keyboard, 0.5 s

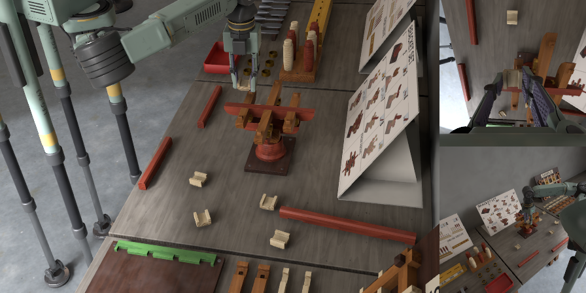R 0 742 1222, -1 100 0, 98 1 -20, 33. Base. Camera 939, -5 61 79, 100 8 0

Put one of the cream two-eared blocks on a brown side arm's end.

> d11 f6 w6 e3 x33
